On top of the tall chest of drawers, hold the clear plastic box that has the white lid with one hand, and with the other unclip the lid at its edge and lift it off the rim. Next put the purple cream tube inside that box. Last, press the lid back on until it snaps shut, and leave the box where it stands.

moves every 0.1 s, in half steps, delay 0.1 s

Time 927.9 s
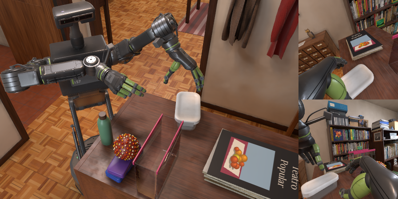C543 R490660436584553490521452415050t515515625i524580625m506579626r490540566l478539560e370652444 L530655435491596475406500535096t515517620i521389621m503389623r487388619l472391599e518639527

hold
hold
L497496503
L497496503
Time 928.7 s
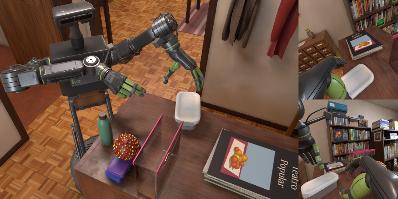C543 R490660436584553490521451415050t515515625i524580625m506579626r490540566l478539560e370652444 L530655435491596475406500534096t515517620i521389621m503389623r487388619l472391599e518639527

hold
hold
hold
hold
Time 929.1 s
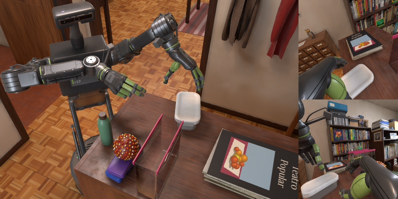C543 R490660436584553490521451415050t515515625i524580625m506579626r490540566l478539560e370652444 L530655435491596475406500534096t515517620i521389621m503389623r487388619l472391599e518639527

done
